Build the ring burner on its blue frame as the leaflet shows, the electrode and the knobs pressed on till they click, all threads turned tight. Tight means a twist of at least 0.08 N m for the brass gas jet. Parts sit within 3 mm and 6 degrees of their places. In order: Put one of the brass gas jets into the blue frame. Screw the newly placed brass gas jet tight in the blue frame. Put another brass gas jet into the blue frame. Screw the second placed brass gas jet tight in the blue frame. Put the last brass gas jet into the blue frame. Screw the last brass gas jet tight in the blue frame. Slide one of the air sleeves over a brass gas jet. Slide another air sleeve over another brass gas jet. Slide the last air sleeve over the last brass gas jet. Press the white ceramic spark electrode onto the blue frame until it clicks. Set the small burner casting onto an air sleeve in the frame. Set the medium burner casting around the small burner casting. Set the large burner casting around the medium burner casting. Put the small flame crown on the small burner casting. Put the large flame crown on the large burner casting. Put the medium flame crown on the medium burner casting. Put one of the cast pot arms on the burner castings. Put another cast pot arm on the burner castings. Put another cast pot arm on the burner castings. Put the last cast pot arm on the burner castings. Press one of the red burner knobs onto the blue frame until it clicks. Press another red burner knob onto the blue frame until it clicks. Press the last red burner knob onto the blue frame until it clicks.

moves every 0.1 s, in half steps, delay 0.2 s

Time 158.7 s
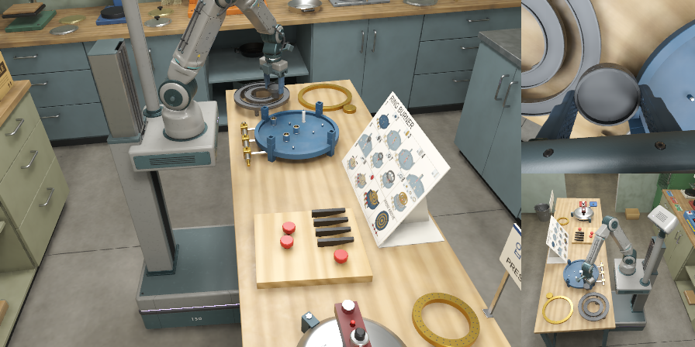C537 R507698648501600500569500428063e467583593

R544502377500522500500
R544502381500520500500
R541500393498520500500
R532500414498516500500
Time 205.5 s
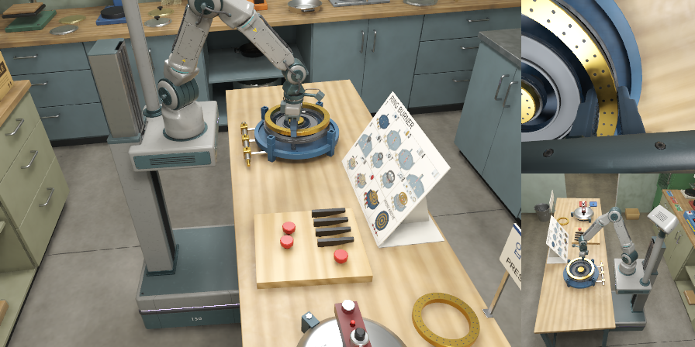C537 R520704574501600497482497402019e459582568

R500504502e503506488
Re501504492
Re500502496
Re497502494
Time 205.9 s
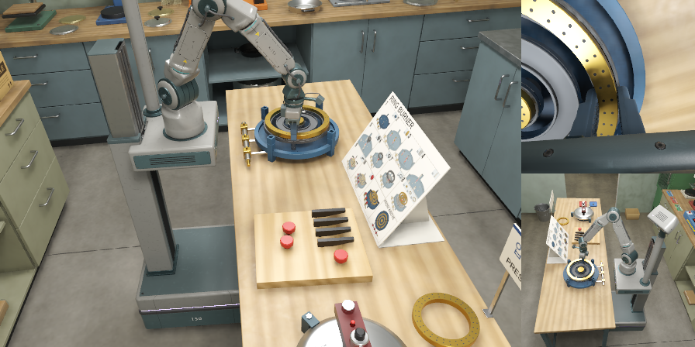C537 R520707574501600498483498402019e461584567

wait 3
R500496500
R500496502
R498496504
R498496502
R498496500
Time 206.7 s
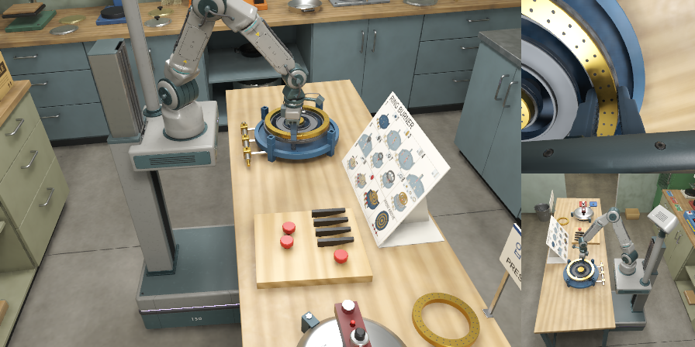C537 R520707574501600498483498402019e461584567

hold
R500502500500500500510
R500502502500500500508
hold
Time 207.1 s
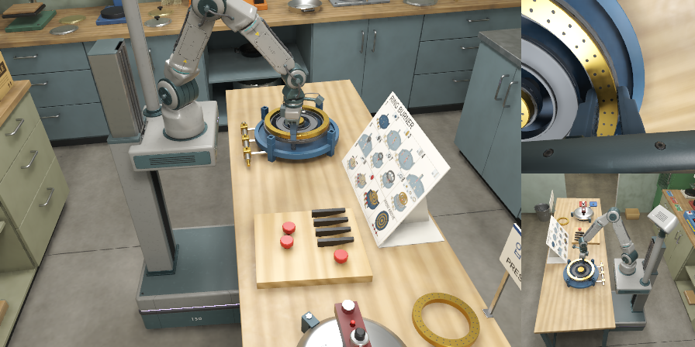C537 R520707574501600498483498402024e461584567

hold
hold
hold
hold
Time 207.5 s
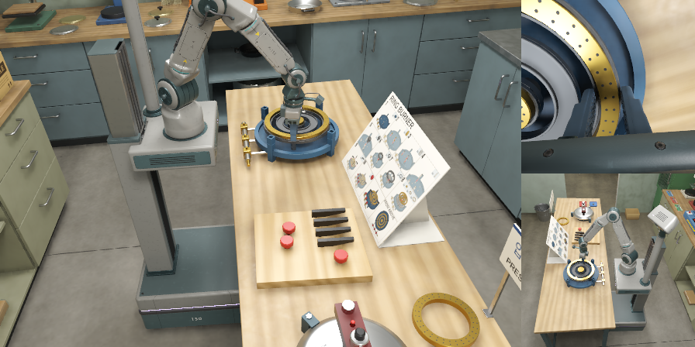C537 R520707574501600498483498402027e461584567

R500476500e482494500
R500448500500498500500e462482506
R500418498500492500500
R500404500500486500500
R500412500500484500500
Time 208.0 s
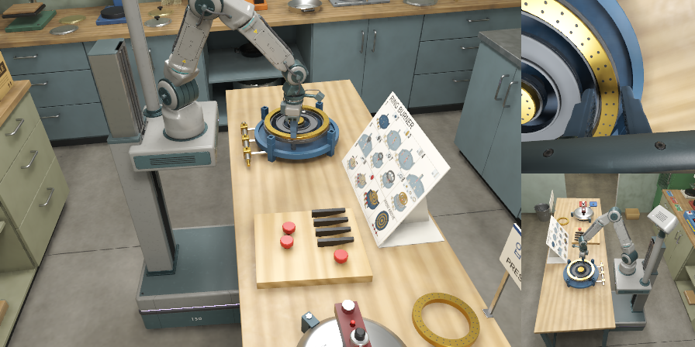C537 R520702574501600498483498401027e458582567

R500432500500486500500
R500464500
hold
R500500500
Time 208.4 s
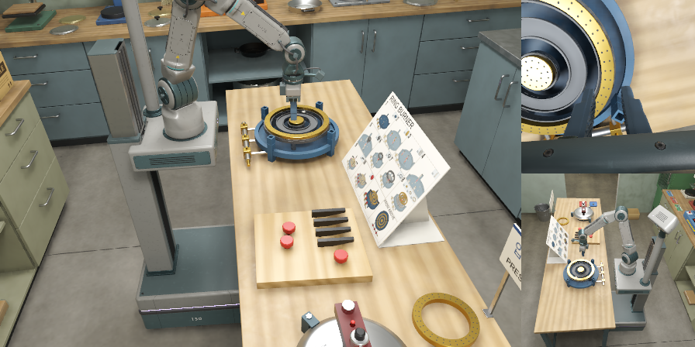C537 R520685574501600498493498400027e447576573

R500500500
hold
B498500495
B494500487
B488500476
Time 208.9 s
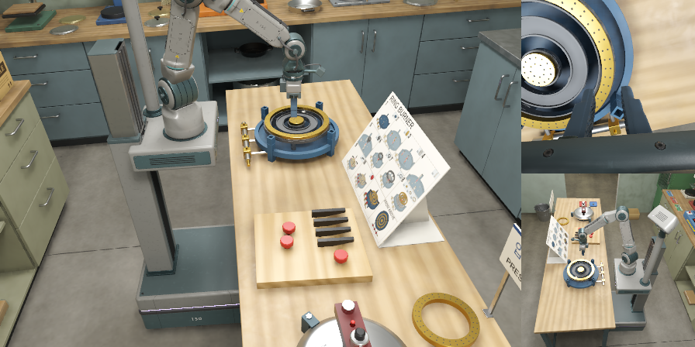C537 R520683574501600498494498400027e446576574

B483501465
R498500498 B479501456
B476501448
B472502442
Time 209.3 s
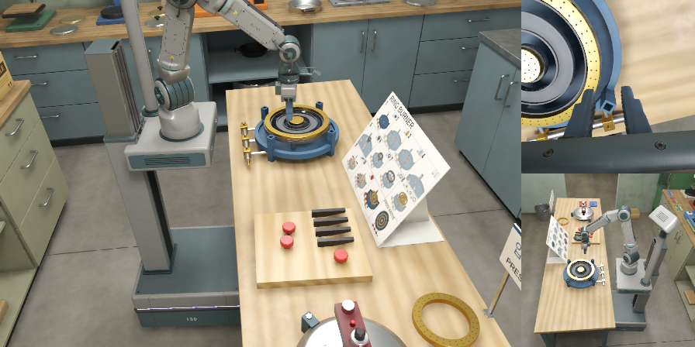C537 R516683569501600498489498401027e441576571

B468502434
R498498498 B465502429
B463503425
B462503419
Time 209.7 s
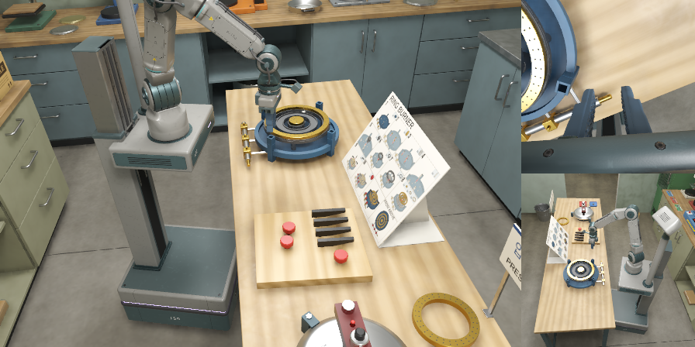C537 R497683550500600498471498404027e425576566

B460503417
B459503417
B459503416
B460504416
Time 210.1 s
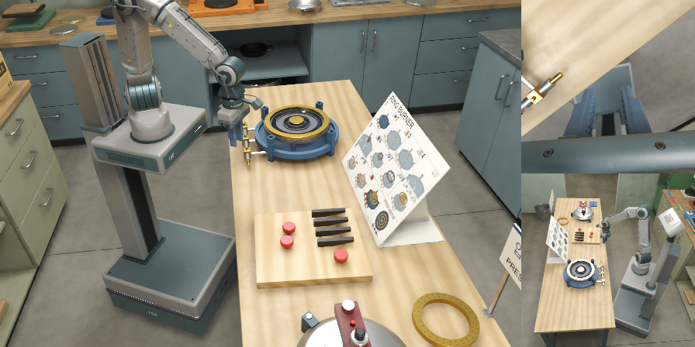C537 R469683531500600498450498413027e402576563

B461503419
R500500500 B462503423
B464503428
B466503431
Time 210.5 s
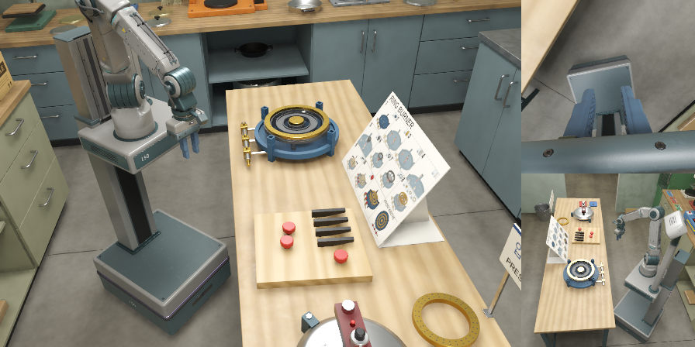C537 R439683519499600498433498426027e378576566

B470502439
B473502448
B477502455
R502500500 B481501462
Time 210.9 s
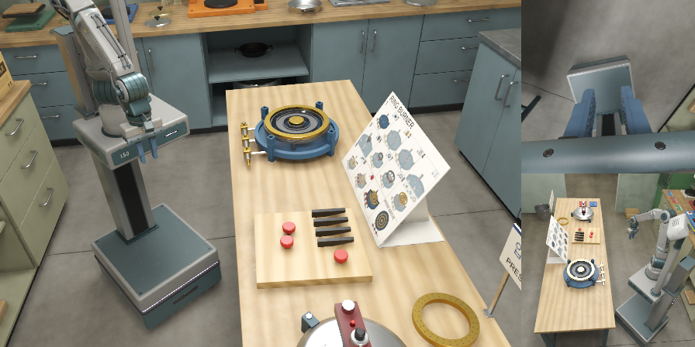C537 R404683515499600498418498444027e359576573

B487501472
B491501481
R502500500 B496501489
R502500502 B502501494
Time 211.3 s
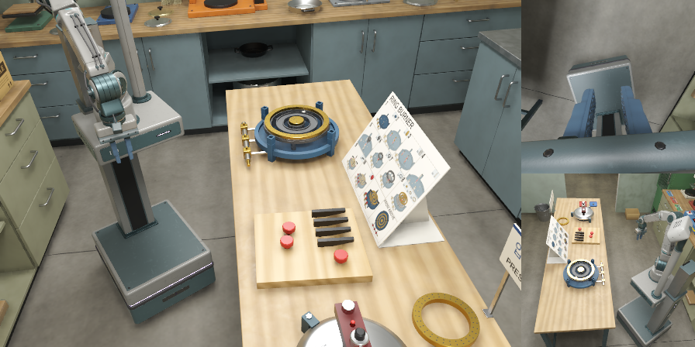C537 R387683516499600498412498453027e349576579

B510501492
B519501484
B528500474
R500502496 B537499465
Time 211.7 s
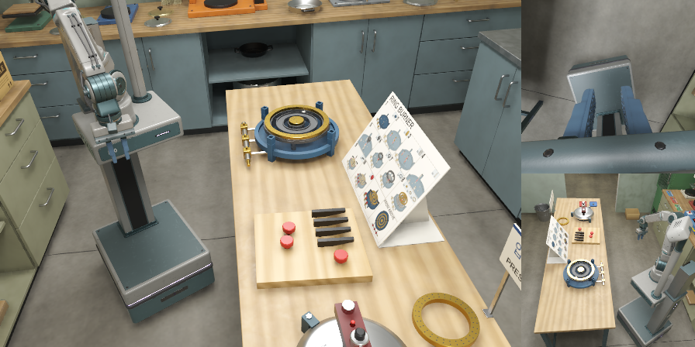C537 R386683515499600498411498455027e348576578

B545499458
B552498455
R500500498 B558497451
B563496447
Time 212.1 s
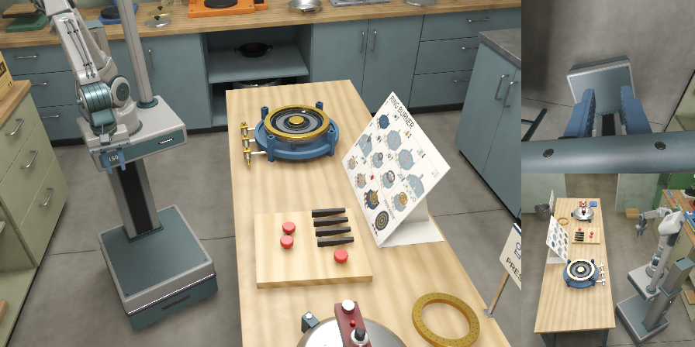C537 R386683500499600498408498461027e353576566

R498500498 B567496445
B571496444
B573495444
B573495443
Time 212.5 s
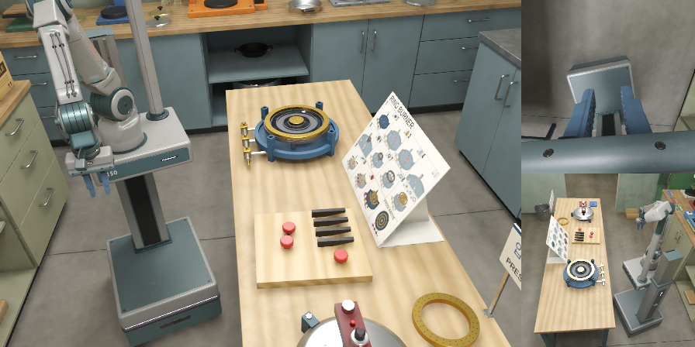C537 R381683473498600498403498474027e357576543

B572495444
B571495448
B568496451
B564496455
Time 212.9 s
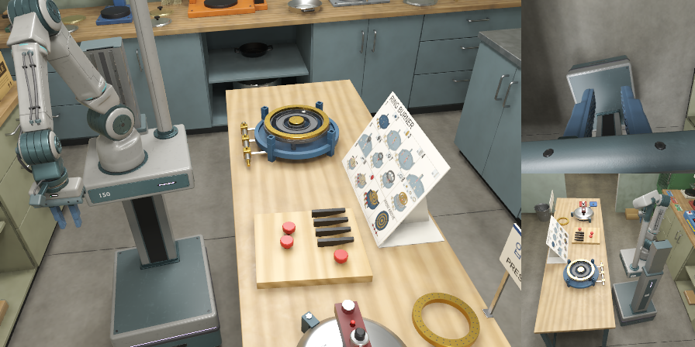C537 R370683442498600499400498491027e359576515

B558496460
B552497463
R500500502 B545497470
B537498476
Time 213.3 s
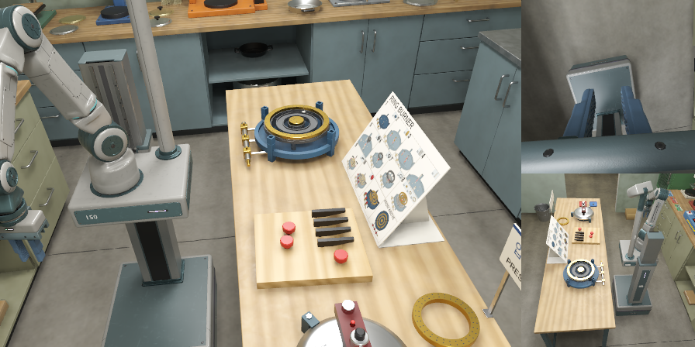C537 R357683417498600499400498505027e356576491

B529498482
R502498502 B520499489
B511499494
B503499500
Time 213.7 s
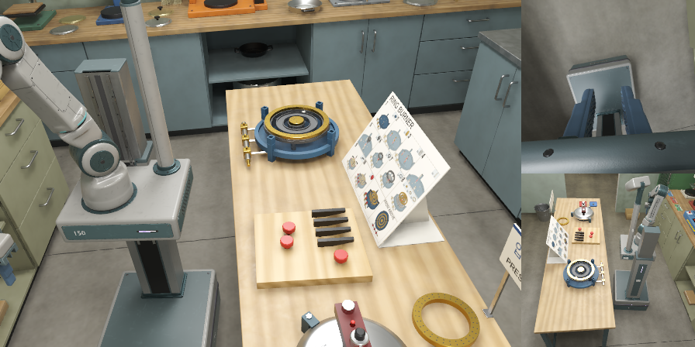C537 R348683402498600499401498513027e353576476

B501499504
B502499510
B505499518
B507499527
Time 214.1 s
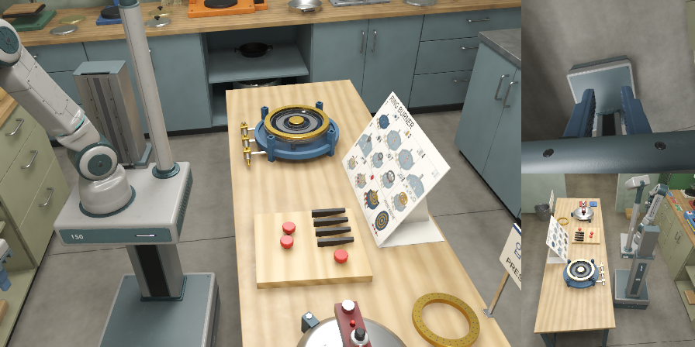C537 R349683400498600499401498513027e353576473

B508499534
B510499540
R502500500 B512499547
B513499554
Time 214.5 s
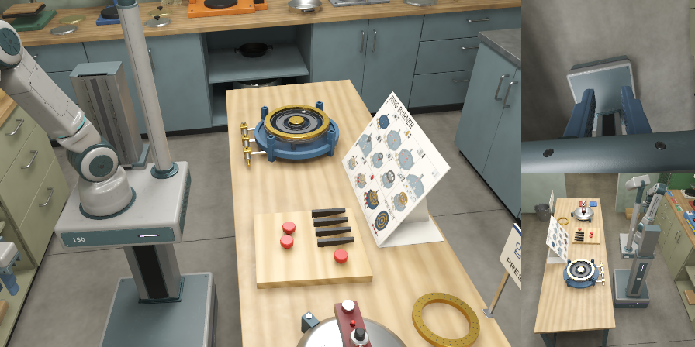C537 R356683396498600499400498507027e356576470

B514500562
B516500568
R500500500500498500500 B517500573
B518500578
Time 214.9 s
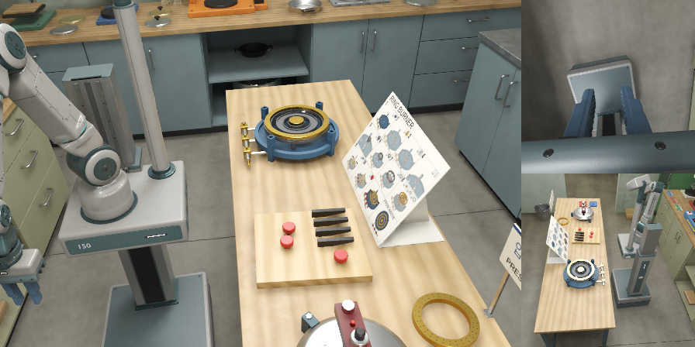C537 R372683389498600499400498493027e362576462

B519501583
B520501587
R502500500 B521501591
B522501593
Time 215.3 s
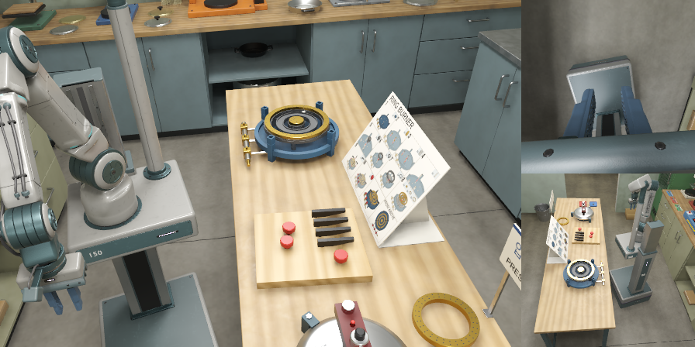C537 R393683384498600499403498476027e372576453

B523502596
B523502599
B523502600
B523502599
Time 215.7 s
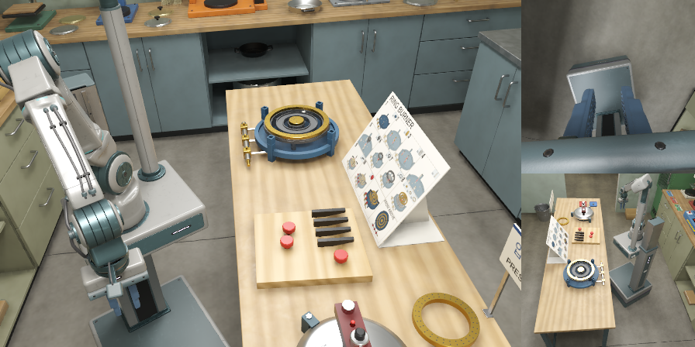C537 R427683383499600498413498451027e387576446

B524502599
B524503599
B524503598
B523503595
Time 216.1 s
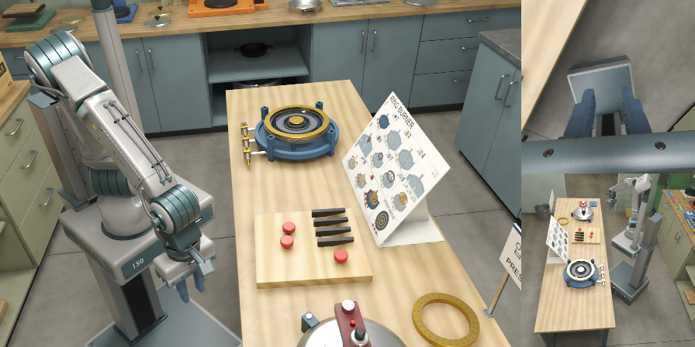C537 R460683392499600498428498431027e405576442

B522503591
B521503588
B521503584
B520502579
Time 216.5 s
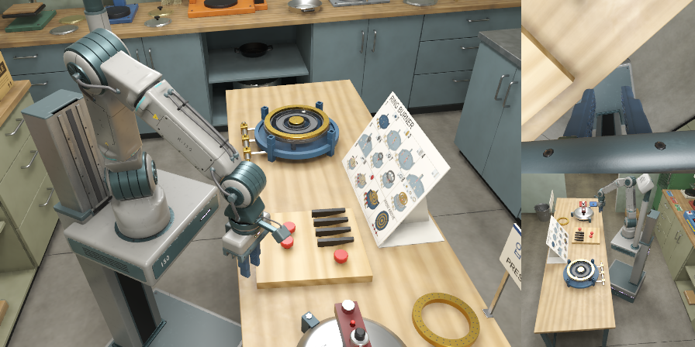C537 R486683406500600498446498416027e423576442

B519502574
B518502570
B516502565
B515502559
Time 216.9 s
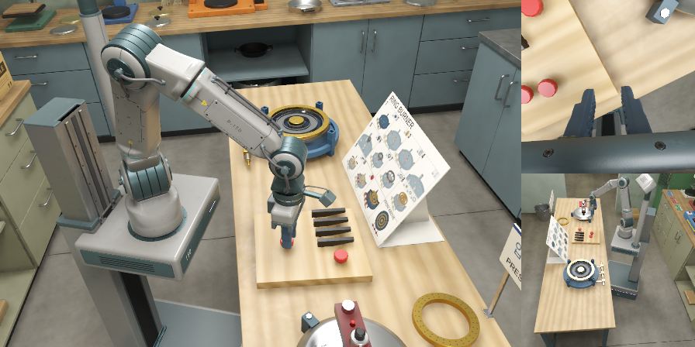C537 R510683428500600498469498405027e438576447

B514502552
R500500498 B512502546
B510502540
B509502533
